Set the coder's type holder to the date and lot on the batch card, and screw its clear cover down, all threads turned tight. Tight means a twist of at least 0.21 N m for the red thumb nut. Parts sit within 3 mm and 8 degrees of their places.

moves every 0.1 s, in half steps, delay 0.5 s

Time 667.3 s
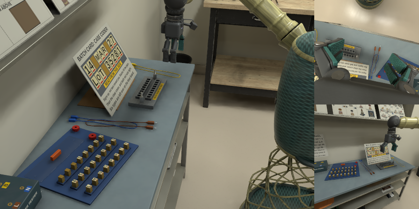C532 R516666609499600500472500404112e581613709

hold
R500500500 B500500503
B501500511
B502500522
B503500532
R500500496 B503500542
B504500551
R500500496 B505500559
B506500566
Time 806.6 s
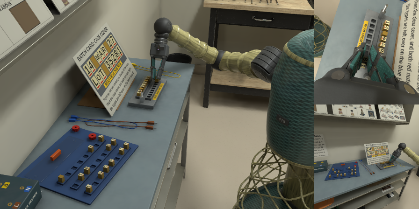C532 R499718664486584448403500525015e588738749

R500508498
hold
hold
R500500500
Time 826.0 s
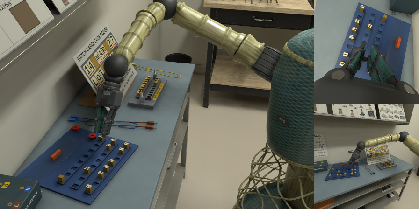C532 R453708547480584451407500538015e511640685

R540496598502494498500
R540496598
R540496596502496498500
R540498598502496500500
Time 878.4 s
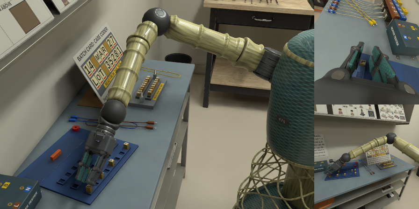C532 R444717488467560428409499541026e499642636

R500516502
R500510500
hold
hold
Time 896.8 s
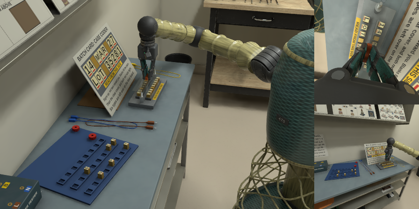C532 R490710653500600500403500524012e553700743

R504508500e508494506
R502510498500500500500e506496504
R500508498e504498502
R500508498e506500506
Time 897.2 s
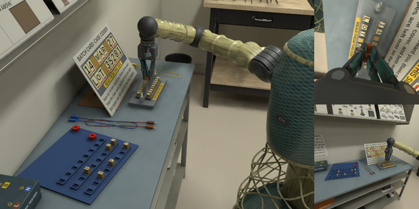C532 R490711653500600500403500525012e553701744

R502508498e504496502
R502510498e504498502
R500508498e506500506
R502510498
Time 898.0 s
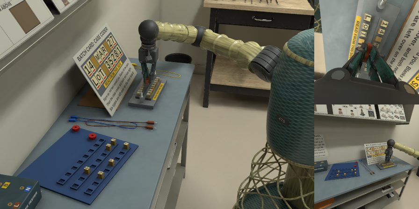C532 R491716654500600500403500525012e556700745

hold
hold
R502500498500500500516
hold
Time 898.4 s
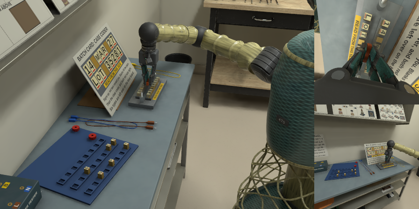C532 R491718654500600500403500525012e556701746

hold
R500500500
R500498500
R500488500
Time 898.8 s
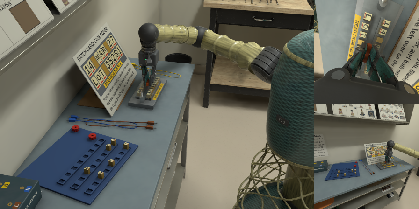C532 R491718653500600500403500525016e556701746

R500476498
R500460490
R498452480500500500516
R492462460
R486480436
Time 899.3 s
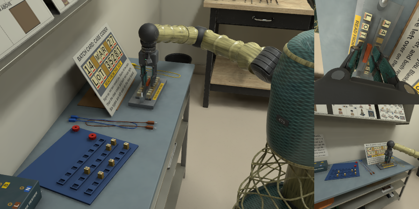C532 R491718653500600500403500525028e556701745

R480496416500502500500
R481504404500504500500
R479508398500506502500
R477510396498506502500
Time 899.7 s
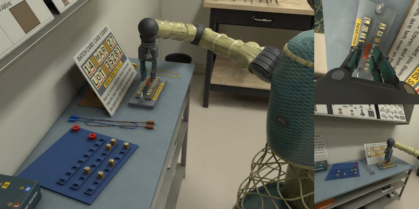C532 R490710650500600499403500525036e551694743

R470508398498506500500
R464508404498506500500
R454508408498506502500
R446508412498506502500
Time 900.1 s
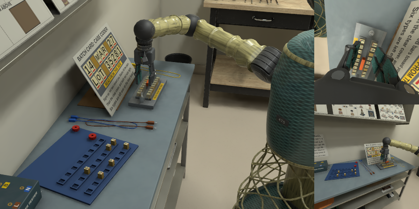C532 R486709632500600500404500527044e538675733

R436508420498506502500
R426508430498506502500
R418506440498506502500
R410506448498506502500
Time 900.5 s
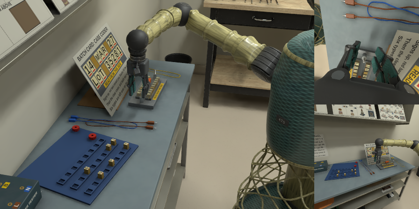C532 R478711610500600501405500531044e526657717

R406504456498504502500
R402504462498506502500
R402506466500506502500
R402508468500506502500
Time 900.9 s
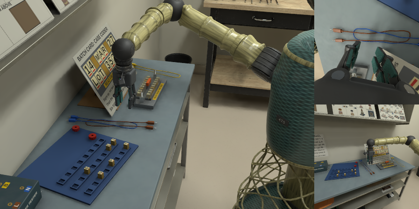C532 R463713594500600500407500536044e515648698

R406512470
R414518474
R434526480
R456532486
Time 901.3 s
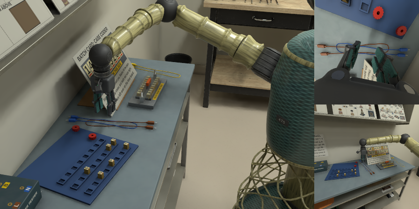C532 R442714584501600500408500540044e508645680

R478526494
R492518498
R498508502
hold
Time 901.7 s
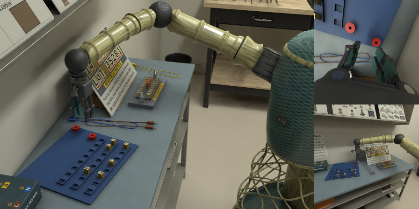C532 R423717578501600500409501542044e502647665

hold
hold
hold
hold
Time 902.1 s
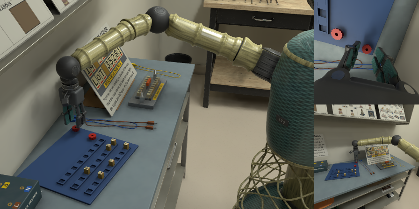C532 R419722576500600500409500541044e500649662

hold
R500500500
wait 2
R502500500
R502508500
R502516500498502500500
R502526500
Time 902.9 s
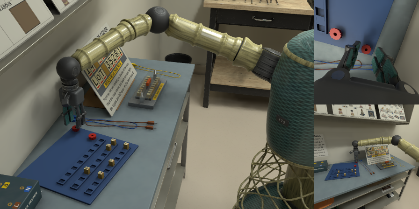C532 R418722577500600500409500542044e500649663

R502530500
R502522498
R502512498
hold
hold
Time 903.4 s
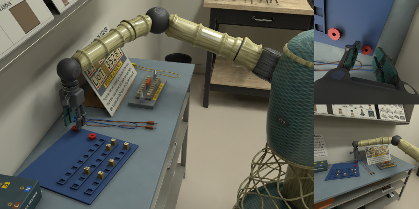C532 R418725577500600499409500542044e500651663

R502500500500500500460
R502500500500500500460
R500498500500500500460
hold
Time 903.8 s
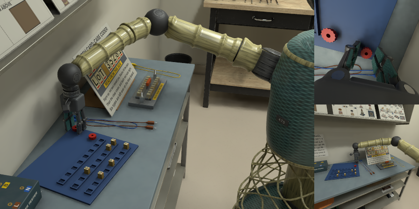C532 R419730577500600499409500542044e499652663

R502500498
R502500498
R502500498500500500463
hold
R500498500
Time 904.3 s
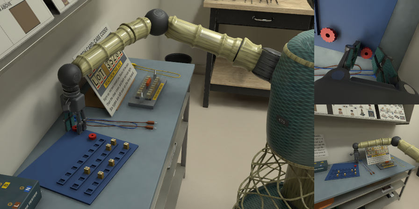C532 R418730577500600499409500542044e499652663

R500490500
R502476500
R508456500
R516440504
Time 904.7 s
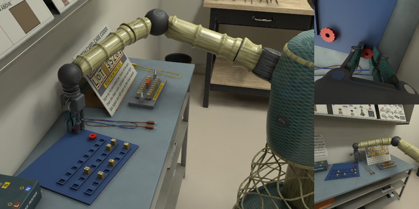C532 R419730577500600499409500542026e499652663

R536440512
R558450520
R578466530500496500500
R594478534500492500500e530496582
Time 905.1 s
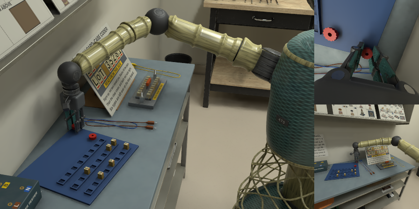C532 R419725577500600499409500542026e500650664

R600488536502492498500e530506582
R602490539502492496500
R598492545500492498500
R596490551500492498500
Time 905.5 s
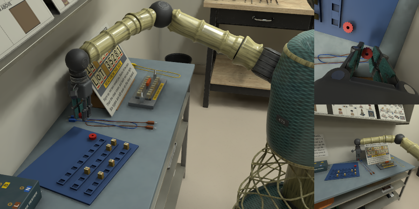C532 R431714581498600499409499541026e506645675

R592488558500492498500
R584488564502492496500
R574488574502492496500
R564488582502492498500
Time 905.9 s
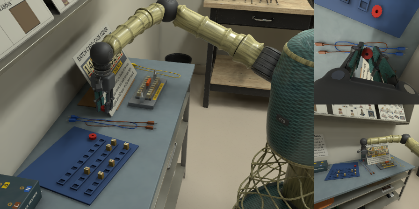C532 R453712590498600499406498535026e513646694

R556490586500492498500
R548494584500494498500
R538504570
R528512552
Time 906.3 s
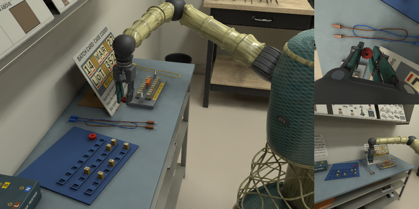C532 R471709604498600499404499529026e523653713

R516516530
R508516512
R502510502
hold
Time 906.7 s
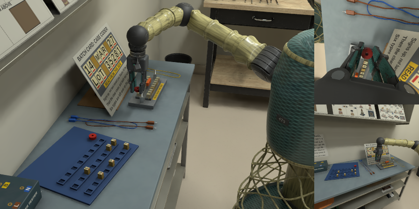C532 R482708622498600498403499525026e535668729

hold
hold
hold
hold
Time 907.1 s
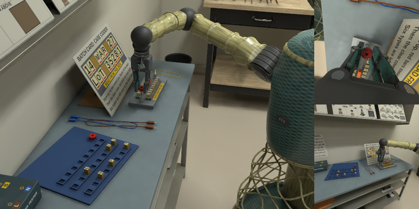C532 R484712626499600499403499525026e537672732

hold
R500502500502498500500
R500506500
R500510500502500498500
R500510500
R500510500
R502510500
R502512498
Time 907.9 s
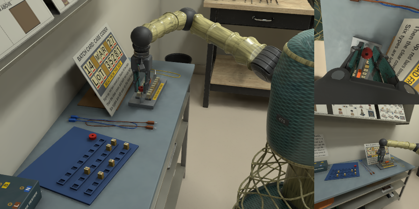C532 R484712626499600500403499525026e537672732

R500512498
R502512498
R502512498
R500510498
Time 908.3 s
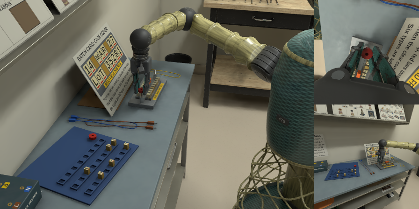C532 R484714626500600500403500525025e537672732

R502512498
R500500498
hold
hold
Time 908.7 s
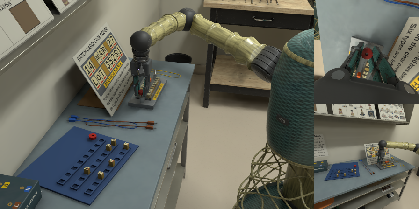C532 R484717626500600500403500525025e537673732

hold
hold
hold
R502500498500542500500
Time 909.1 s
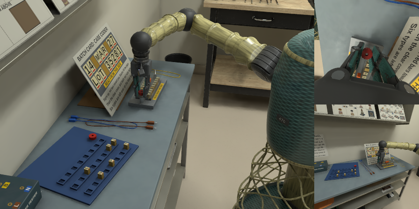C532 R484717626500600500403500525025e537673732

R502500498500586500500
R502500498500602502500
R502500498500602502500
R500500498500602502500
R500500498500602502500
R500500498500602502500
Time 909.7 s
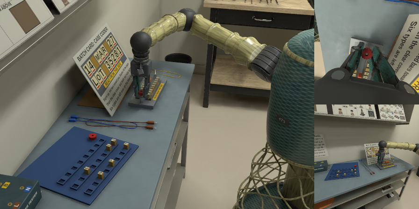C532 R484717626500600500411500546025e537673732

R500500498500602502500
R500500498500602502500
R498500498500602502500
R498500498500602502500
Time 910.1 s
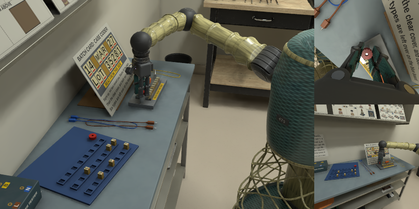C532 R484717626500600500469500595025e537672732

R498500500500602502500
R498500500500602500500
R498500500502602500500
R500500500502586502514
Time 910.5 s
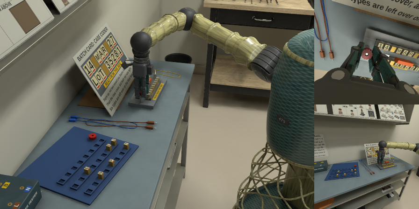C532 R484717626500600500546500589025e537672732

R500500500500548502500
hold
hold
R502498500502482500500
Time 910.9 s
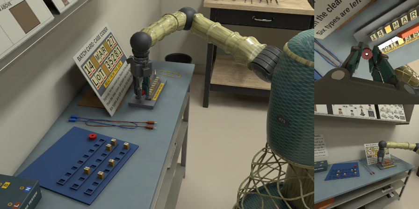C532 R484717625500600500595500532025e537671732

R502498500502444500500
R500500498500414498500
R502500498500402498500
R502498500500402500500
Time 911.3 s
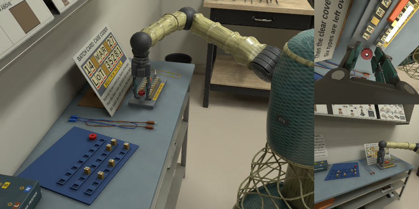C532 R483717626500600500600500501039e537671732

R502498500500400500500
R502500500500400500500e498508498
R502500500500400500500
R500500500500402498500
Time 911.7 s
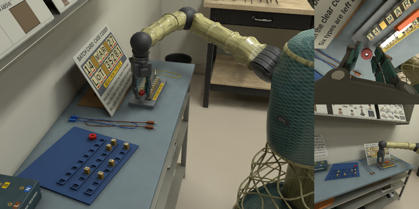C532 R483717626500600500589500546039e537671732

R500498498500402498500
R502498498500400500500
R502498500500402500500
R500500500500402500500
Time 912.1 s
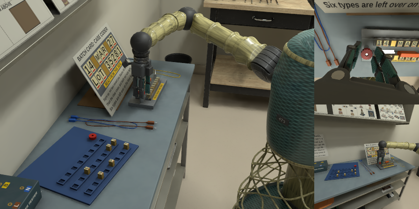C532 R484717626500600500531500595039e537672732

R500500500500402498500
R500498500500400498500
R500498500500402500500
R500500500500400500500
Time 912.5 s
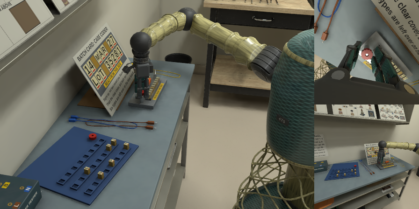C532 R484717626500600500457500590039e537672732

R500500500500402500500
R500498498500402498500
R500498498500402498500
R500500498500400500500
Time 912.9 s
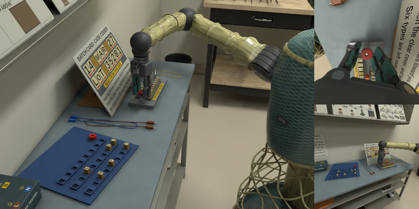C532 R483717626500600500407500536039e537672732

R500500500500400500500
R500498500500400500500
R500498498500400500500
R502500498500402500500
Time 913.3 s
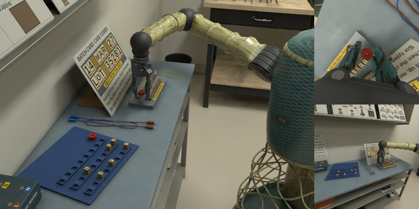C532 R483717626500600500407500462039e537672732

R502500498500402498500
R500498498500402498500
R500498498500400500500
R502498498500402500500
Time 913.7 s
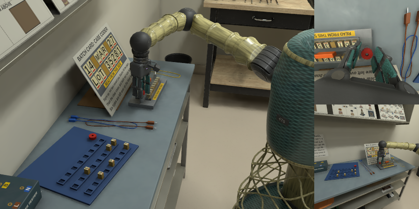C532 R483717626500600500460500408039e537673732

R502500498500432500500
R500500498500472500500
hold
hold
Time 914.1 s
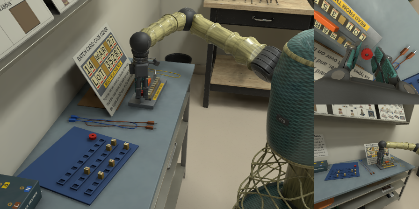C532 R483717626500600500534500406039e537672732

R502498500500500500482
hold
hold
hold
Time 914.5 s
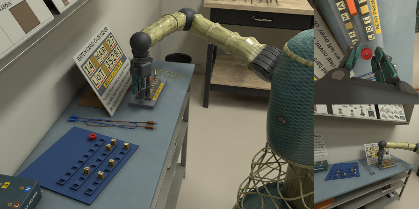C532 R483717626500600500568500427039e537672732

R500500498500502500500
R500500500500530502494e500504500
R500500500500570502500
R500500500500594500500
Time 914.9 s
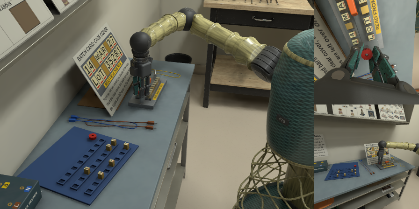C532 R483717626500600500568500427025e537672732

R500500500502598500500
R500500500502598502500
R500500500500598502500
R500500500500600502500
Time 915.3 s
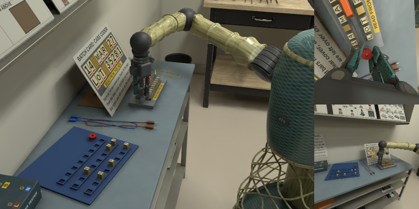C532 R483717626500600500547500412025e537673732

R500500500502600500500
R502500500500600500500e498506498
R502500500500598502500
R502500500502600500500
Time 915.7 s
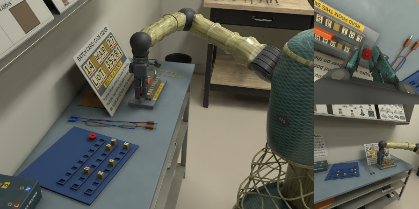C532 R483717626500600500473500404025e537673732

R502500500500600500500
R502500500500600502500
R502500500502600500500
R502500500500598500500
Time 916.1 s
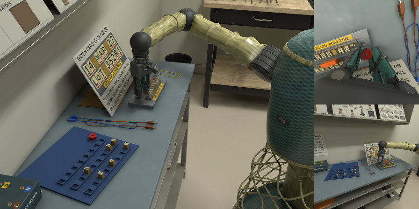C532 R483717626500600500414500449025e537673732

R502500500500600502500
R502500500502600502500
R502500498502600500500
R502500498500598500500
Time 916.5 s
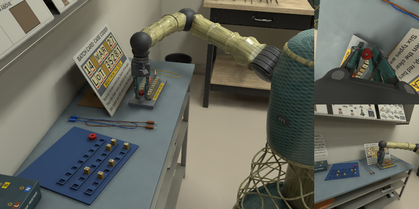C532 R483717626500600500403500522025e537673732

R502500498500598502500
R502500498502600502500
R502498498502600500500
R502498498500600500500
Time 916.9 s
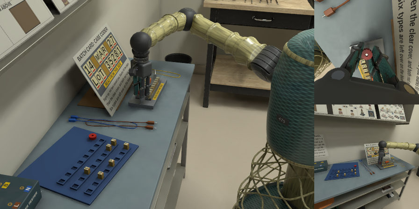C532 R483717626500600500445500584025e537672732

R502498498500598502500
R502498498500598500500
R500498498500600500500
R500498498500600500500e498502498
